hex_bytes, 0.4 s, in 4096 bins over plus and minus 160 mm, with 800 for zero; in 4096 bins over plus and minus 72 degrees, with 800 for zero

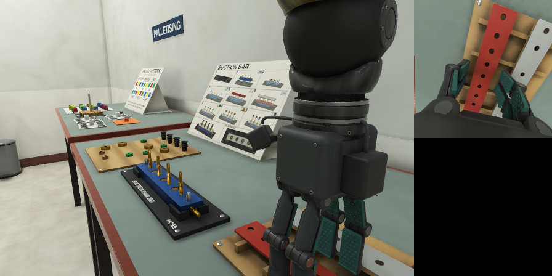R 112 199 253, 0 100 0, 86 0 51, 64. Camera 1019, -1 24 97, 100 2 0

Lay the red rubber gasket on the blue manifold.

80180282C8008008006DE
